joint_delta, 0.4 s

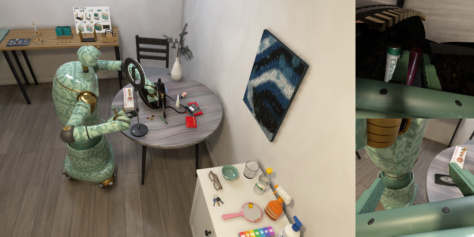R joints 87 114 -67 118 -58 127 -157, 253 -351 295, -30 88 -37, 86 42 30, 110. L joints 102 3 -104 68 -127 81 -48, 636 -12 24, 29 -2 -96, -95 7 -29, 20. Torso joints 191. Base. Camera 278 -1529 1306, 25 69 -68, 95 -29 5

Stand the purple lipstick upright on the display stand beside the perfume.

L499499500498500500499494 B500500500
